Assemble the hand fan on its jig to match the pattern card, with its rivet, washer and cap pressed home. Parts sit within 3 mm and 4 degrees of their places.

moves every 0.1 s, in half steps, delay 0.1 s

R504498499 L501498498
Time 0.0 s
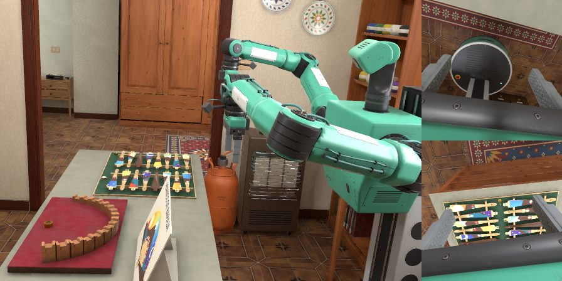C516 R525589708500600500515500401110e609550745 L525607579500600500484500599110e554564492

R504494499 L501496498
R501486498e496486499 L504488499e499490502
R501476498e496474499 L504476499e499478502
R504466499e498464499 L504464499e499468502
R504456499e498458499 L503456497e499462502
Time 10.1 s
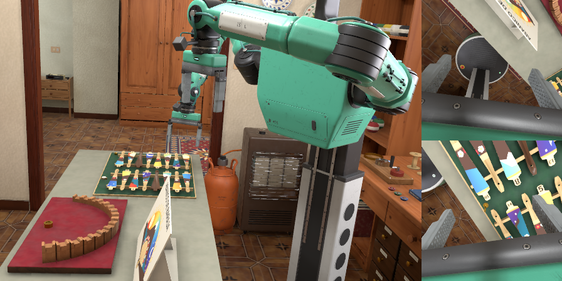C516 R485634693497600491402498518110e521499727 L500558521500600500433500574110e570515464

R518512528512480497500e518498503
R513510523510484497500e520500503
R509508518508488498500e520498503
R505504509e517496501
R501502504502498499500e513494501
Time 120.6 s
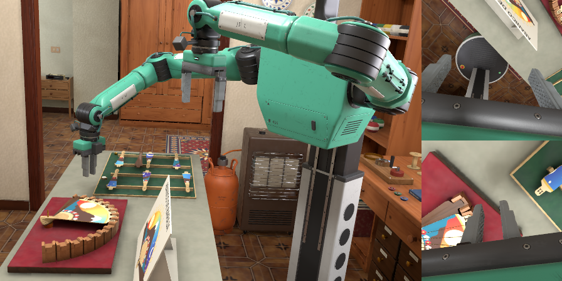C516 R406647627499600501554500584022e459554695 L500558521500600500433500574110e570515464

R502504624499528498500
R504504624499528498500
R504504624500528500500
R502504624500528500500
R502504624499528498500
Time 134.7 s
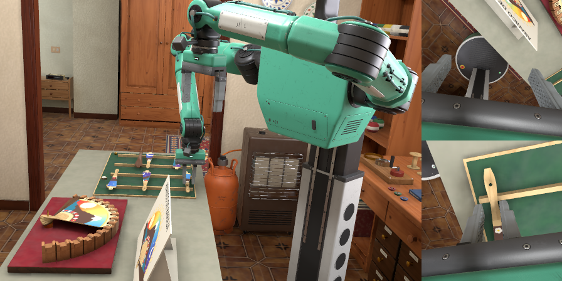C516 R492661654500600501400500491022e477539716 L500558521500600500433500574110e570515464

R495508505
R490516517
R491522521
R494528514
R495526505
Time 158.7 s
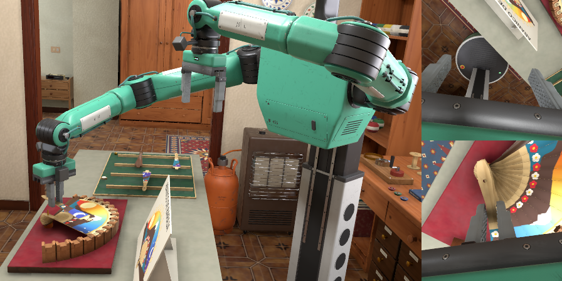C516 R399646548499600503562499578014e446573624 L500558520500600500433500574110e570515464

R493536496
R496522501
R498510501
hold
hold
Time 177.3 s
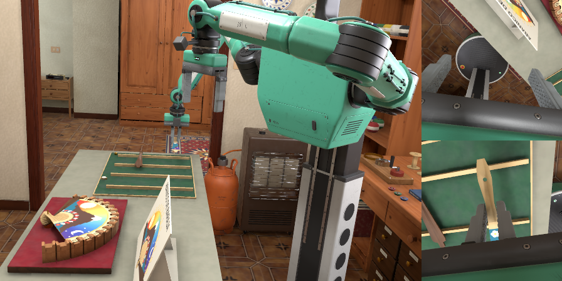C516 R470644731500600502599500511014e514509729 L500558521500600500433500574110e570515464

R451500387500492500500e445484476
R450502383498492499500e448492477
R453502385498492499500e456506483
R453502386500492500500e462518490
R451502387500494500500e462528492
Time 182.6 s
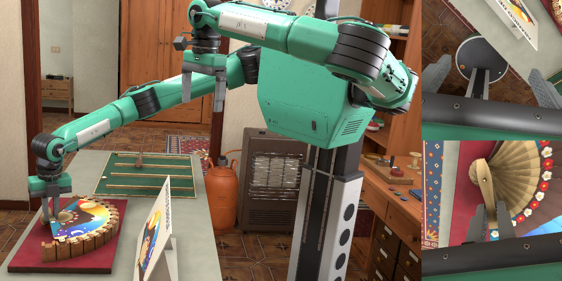C516 R397655547499600503587499550014e449579619 L500558521500600500433500574110e570515465

hold
hold
R496506501
hold
R496506501500500500510
R496506501500500500508
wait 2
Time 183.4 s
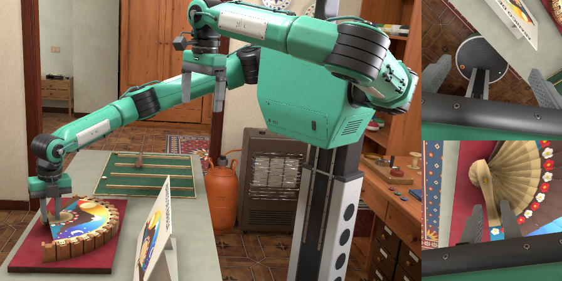C516 R397655547499600503587499550022e449579620 L500558521500600500433500574110e570515465

R496502499
R496490499
R499476502
R501466518
R503466541499502498500
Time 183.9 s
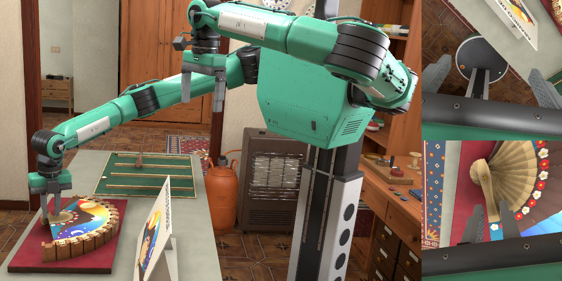C516 R397650549499600503587499550022e447577624 L500558520500600500433500574110e570515465

R509482570499504498500
R515498598500506500500e490486611
R518504613500508500500e498484625
R519506619499508498500
R520506623499508498500
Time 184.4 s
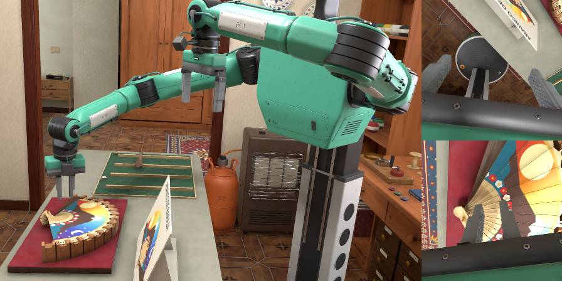C516 R402647575499600503589500545022e446574654 L500558521500600500433500574110e570515465

R520504623499508498500
R520504623499508498500
R520506621499508498500
R520506623501508498500
R520504621501508498500
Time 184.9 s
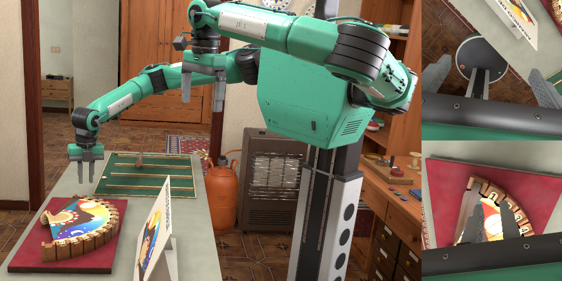C516 R409647609499600502593500538022e454565684 L500558521500600500433500574110e570515464

R520504621500508500500
R520504621500508500500
R520504621499508498500
R520504621499508498500
R520504621499508498500
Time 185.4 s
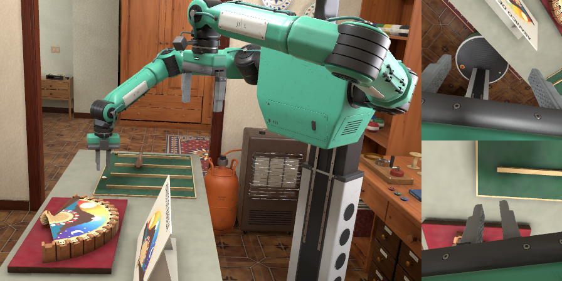C516 R415647643499600502595500530022e466549706 L500558521500600500433500574110e570515464

R519504619500508500500
R518504622500508500500
R519504619499508498500
R518504622499508498500e544440531
R518504622500508500500e543448527
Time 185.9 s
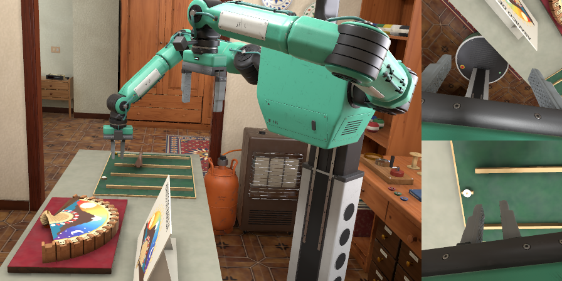C516 R422647677500600501597500523022e478532716 L500558521500600500433500574110e570515464

R518504622500508500500
R520504621502508499500
R518504622502508499500
R518504622500508500500
R519504619500508500500
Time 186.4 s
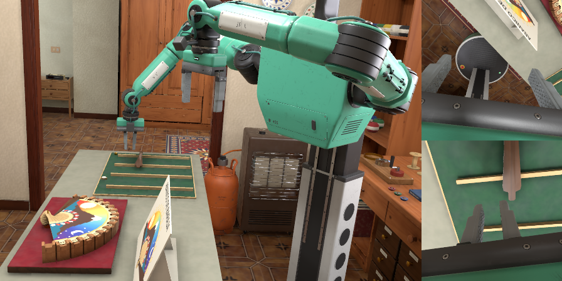C516 R428647711500600502599500516022e486523720 L500558521500600500433500574110e570515464

R519504619500508500500e532490518
R518512615500508500500
R517526603500508500500
R511550574
R503568541502502499500
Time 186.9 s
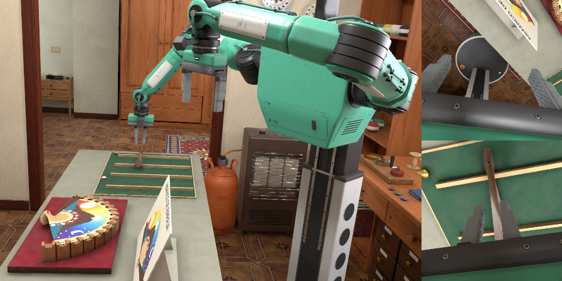C516 R434652739500600501600500509022e489527723 L500558521500600500433500574110e570515464

R499562517
R497544505
R501522502
hold
hold
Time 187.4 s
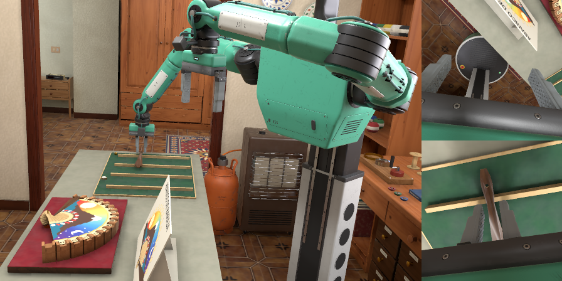C516 R434662741500600502600500509022e484533721 L500558521500600500433500574110e570515464

R496504501
R496506499
R497512488
R498520480
R498526484
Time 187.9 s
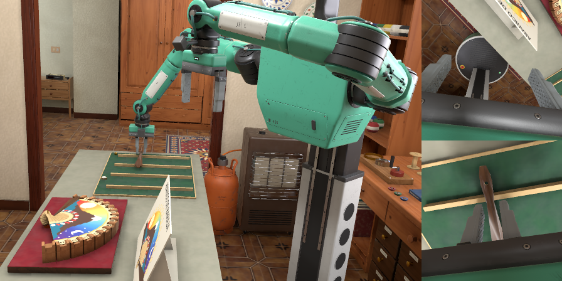C516 R434663739500600502600500509022e483534720 L500558521500600500433500574110e570515464

R496530493
R498520499
R498510501500500500477
R498504501
hold
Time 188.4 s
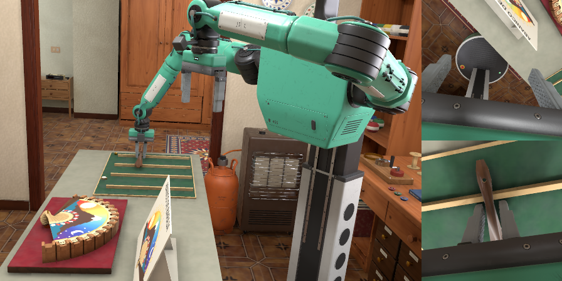C516 R434667738500600502600500509015e481536719 L500558521500600500433500574110e570515464

hold
R496502501
R496490501
R498474501
R498444501e544454525
R496420495
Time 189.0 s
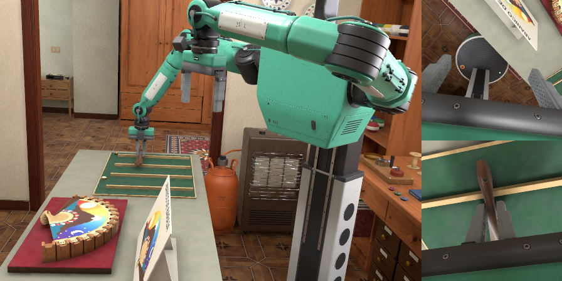C516 R434662738500600502600500509014e485531721 L500558521500600500433500574110e570515464

R493416477498498499500
R488428451
R480456421499496498500
R472484396e498482494
R471500382500496500500
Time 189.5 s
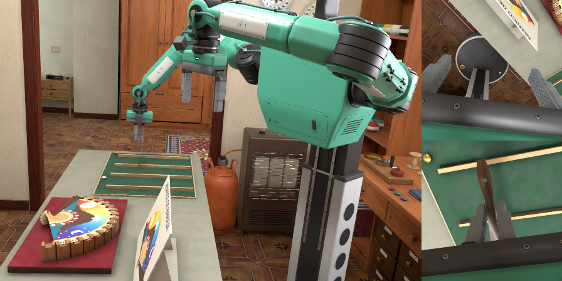C516 R431643724501600502599499511014e490520722 L500558521500600500433500574110e570515464

R472504379498494501500
R473504383498494499500
R472502381499496498500
R472504381500496500500
R472504381498494501500
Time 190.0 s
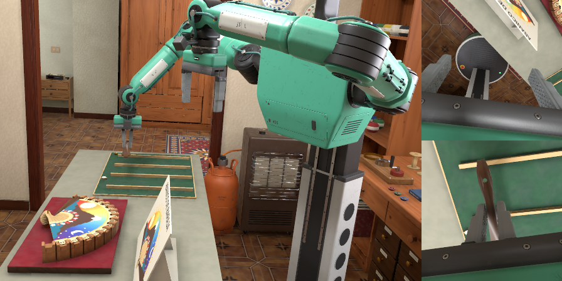C516 R424643691501600502599499515014e482526718 L500558521500600500433500574110e570515464

R472504381
R472504381499496498500
R471502383500494500500
R471502382500494500500
R472504381
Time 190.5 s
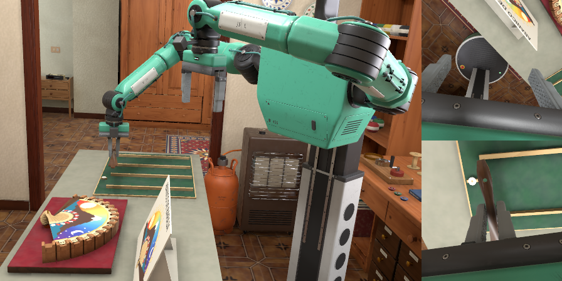C516 R417643658500600501598499520014e471542711 L500558521500600500433500574110e570515464

R472504381500496500500
R471504383500494500500e458558446
R472504379498494501500
R471502382498496501500
R472504381500496500500
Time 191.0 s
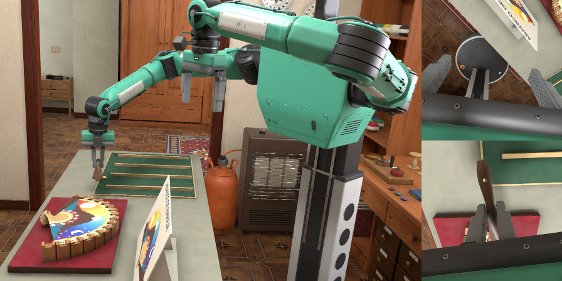C516 R409643625500600501597499524014e458560693 L500558521500600500433500574110e570515464

R472504379500494500500
R472504379
R471504382500496500500
R471504383500494500500
R472504381
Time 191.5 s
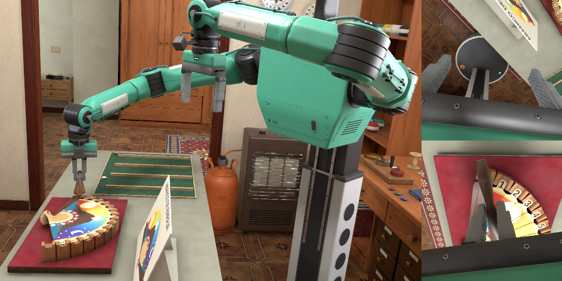C516 R402643591501600501596499528014e449573665 L500558521500600500433500574110e570515464

R471504382499496502500
R470502380499494502500e485504380
R471502382
R473504389500496500500
R477510405500496500500
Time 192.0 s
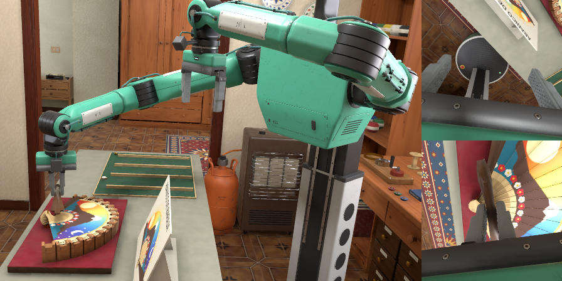C516 R395643558501600501595499532014e446575630 L500558521500600500433500574110e570515464

R483524432
R487540462499498502500
R490542486
R493536498
R496522501
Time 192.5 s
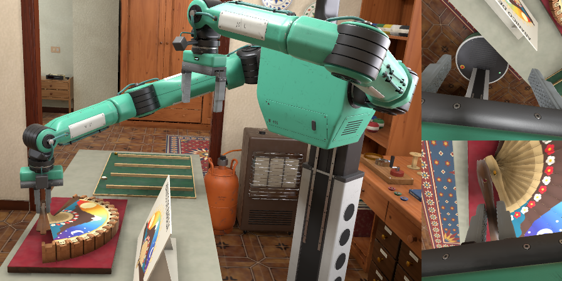C516 R392650545500600501594499534014e449577615 L500558521500600500433500574110e570515465

hold
hold
hold
R505508503
R512510505
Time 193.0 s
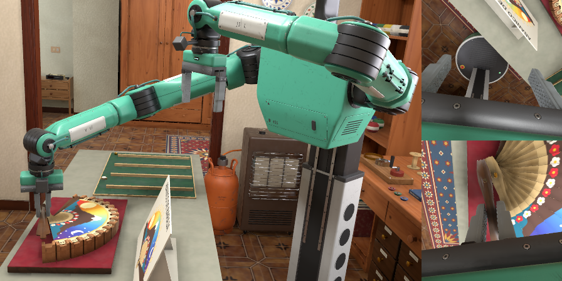C516 R393651545500600501594500534014e449578616 L500558521500600500433500574110e570515465

R512508505
R507506504
R501508502
R498512499
R498514499
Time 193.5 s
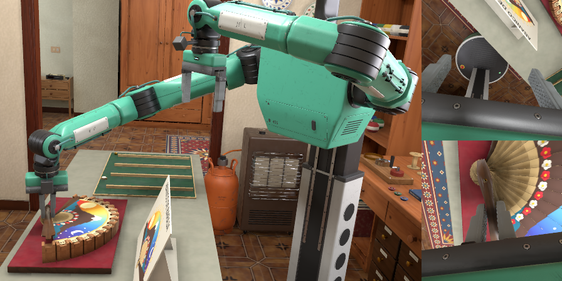C516 R395653546500600501594500534014e449579619 L500558521500600500433500574110e570515465

R498512499
R496508501
R496506501
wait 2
R496506501
hold
R496506501
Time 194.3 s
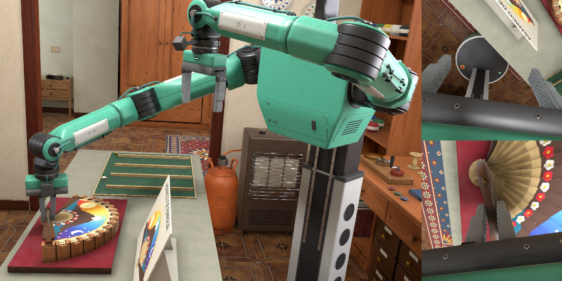C516 R395654546500600501594500534014e449580618 L500558521500600500433500574110e570515464

R496506501500500500510
R496506501500500500508
hold
hold
R498502499
R498492499
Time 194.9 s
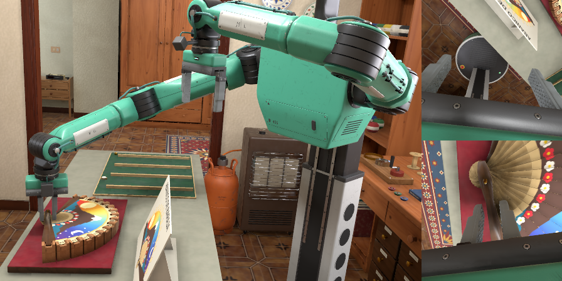C516 R395654546500600501594500534022e449580618 L500558521500600500433500574110e570515465

R497478503500498500504
R499468519500494500500
R503468541499488498500
R506482571499478498500
R509496597502470499500
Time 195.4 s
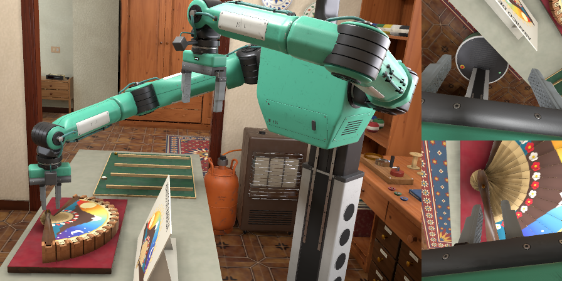C516 R397647555500600501590500544026e446577632 L500558521500600500433500574110e570515465

R513504611502466499500
R514506617499464498500
R513506619499462498500
R513504619499462498500
R514504617499464498500
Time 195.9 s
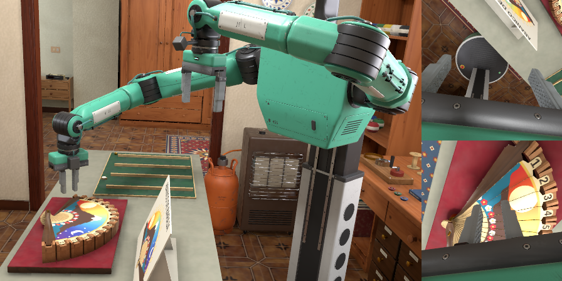C516 R401647587500600501570499572026e448573664 L500558521500600500433500574110e570515464

R513504619501464498500
R513506619501462498500
R513506619499462498500
R514504615499464498500
R512502615502464499500
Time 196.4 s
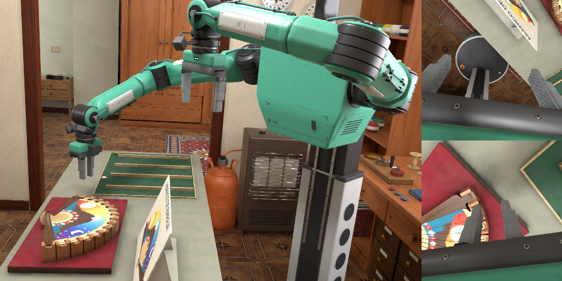C516 R406647620501600501540499592026e457562690 L500558521500600500433500574110e570515464

R512504617502464499500
R512504617499464498500
R512504617499464498500
R512506617499464498500
R511520603500468500500
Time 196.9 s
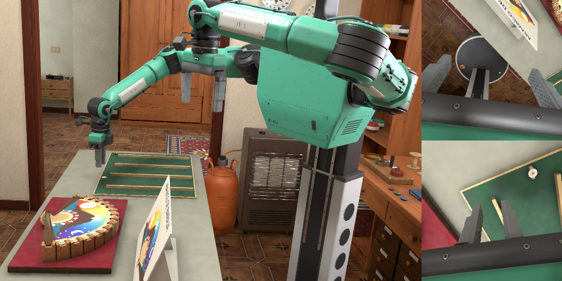C516 R410647653501600502506498600026e468547707 L500558521500600500433500574110e570515464

R508536585500472500500
R504558557499482498500
R500574529499492498500
R496564509
R497540503
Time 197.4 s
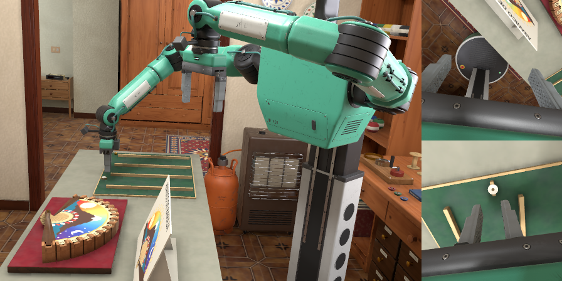C516 R412661667502600501491499600026e468549708 L500558521500600500433500574110e570515464

R498520501502500501500
hold
R498504499500500500500
hold
R494504502
R488504501
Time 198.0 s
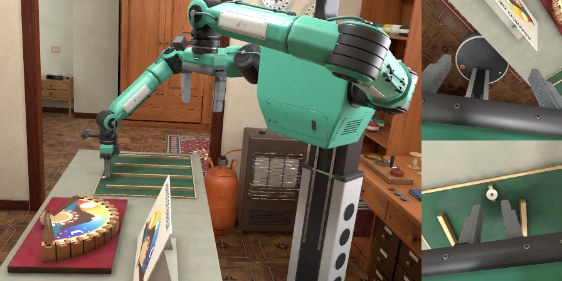C516 R412663667502600502491498600026e468550707 L500558521500600500433500574110e570515464

R482506501
R482512501
R484518502
R490520503
R496518501
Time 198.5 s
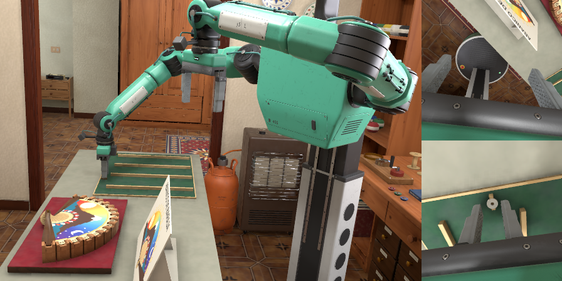C516 R409666667502600502491498600026e467553705 L500558521500600500433500574110e570515464

R496514501
R496508501500500500484
hold
hold
hold
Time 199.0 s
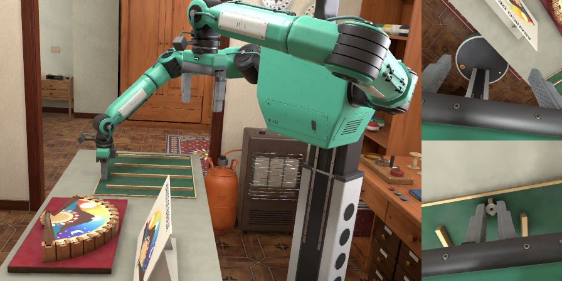C516 R409667667502600502491498600015e466554705 L500558521500600500433500574110e570515464

R496500501500500500494
R496490501500500500504
R498474499
R497448497
R497428490
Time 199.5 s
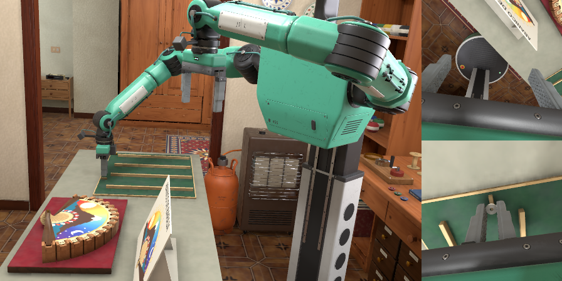C516 R409660667501600502491498600015e468550707 L500558521500600500433500574110e570515464

R495430468
R492444442
R486470413
R482492393
R483502382e464542452
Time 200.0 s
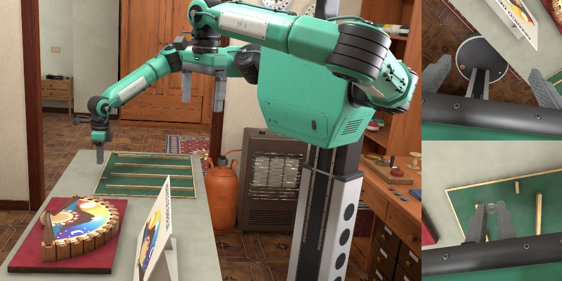C516 R406647648501600502491498600015e465552704 L500558521500600500433500574110e570515464

R483502382
R483502382
R484504384
R483504382498500501500
R483504382
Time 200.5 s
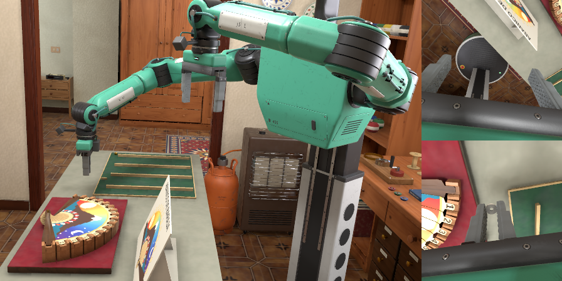C516 R402647615501600501491499600015e454565685 L500558521500600500433500574110e570515464

R484504384
R484504384
R483504382
R483504382
R483504382
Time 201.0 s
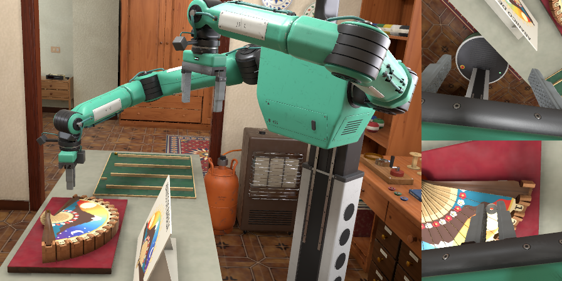C516 R399647582501600501492499600015e447574657 L500558521500600500433500574110e570515464

R484504384
R486506398
R487510416
R490518451499500502500
R494522479
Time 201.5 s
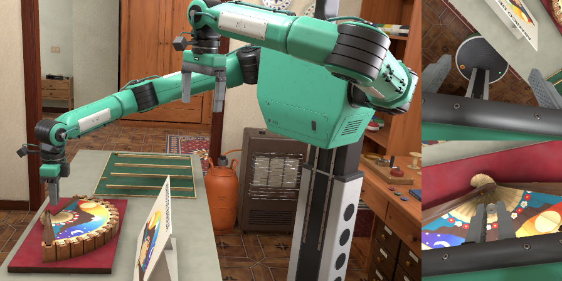C516 R396648557501600501491499600015e446577632 L500558520500600500433500574110e570515464

R496518495
hold
hold
hold
R487508499
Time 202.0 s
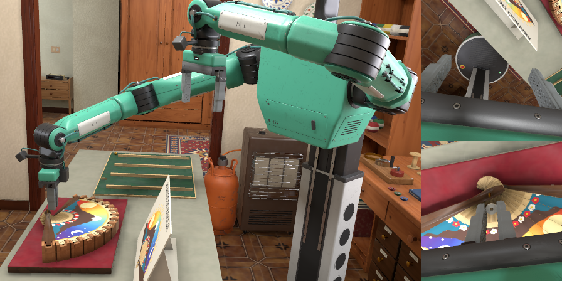C516 R396650556500600501491499600015e446578631 L500558521500600500433500574110e570515464

R479512500
R481510499
R485508498
R491510498
R496512499
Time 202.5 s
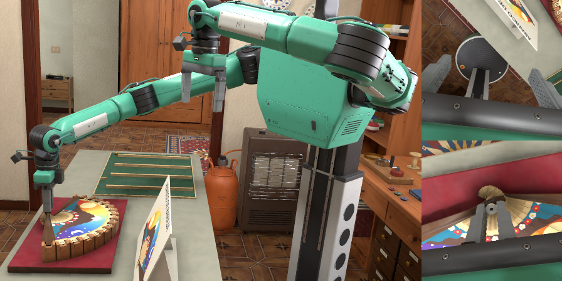C516 R392652556500600501491499600015e447578627 L500558521500600500433500574110e570515464

R496514501
R498516501
R498512501
hold
hold
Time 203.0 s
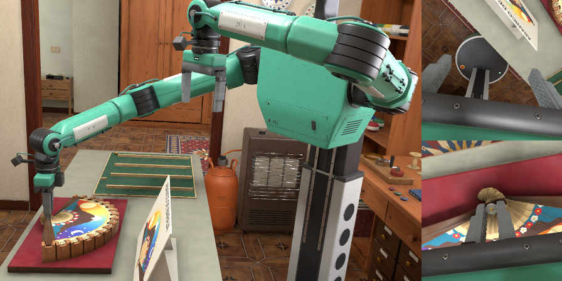C516 R392654556500600501491499600015e447579627 L500558521500600500433500574110e570515464

R496504501500500500511
hold
hold
hold
R498496499
R496484501
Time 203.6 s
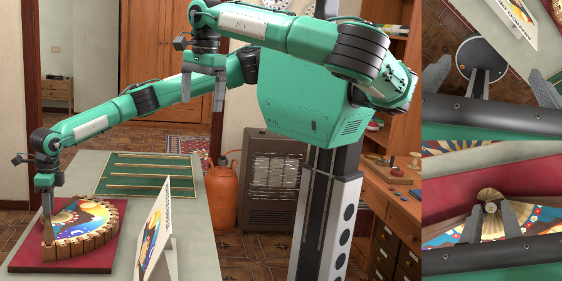C516 R392653556500600501491499600026e447578627 L500558521500600500433500574110e570515464

R497474518
R501474541
R501482570499502498500
R503494599499504498500
R504502617502506499500
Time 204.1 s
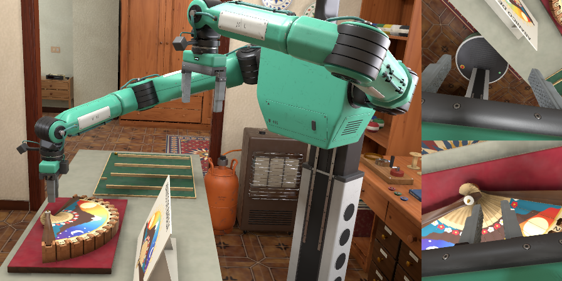C516 R393647571500600501493499600026e446575645 L500558521500600500433500574110e570515464

R506504623502506499500
R506504623499504498500
R508504623499504498500
R507506621499506498500e525462601
R506506623
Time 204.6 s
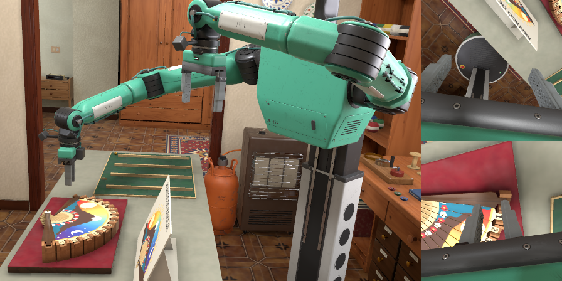C516 R396647606500600501498499600026e451569675 L500558521500600500433500574110e570515464

R504504624501504498500
R504504624502506499500
R506504623500506500500
R506504623
R506504623499504498500
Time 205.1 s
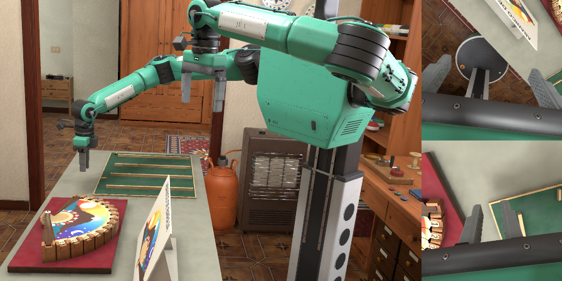C516 R398647640500600501502499600026e461557697 L500558521500600500433500574110e570515464

R506504625499506498500
R505504621500506500500
R504504624502506499500
R504504624502504499500
R504504626500504500500
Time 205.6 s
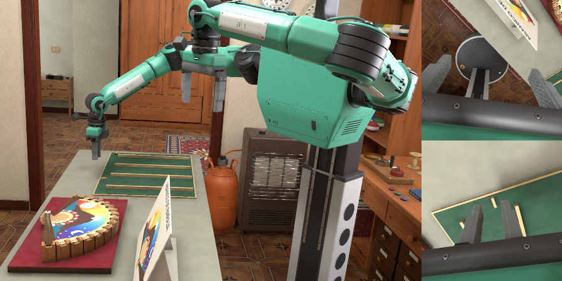C516 R401647675501600501507499600026e470545709 L500558521500600500433500574110e570515464

R504502626500506500500
R504504624
R504504626500504500500
R506504625500506500500
R504504626502506499500
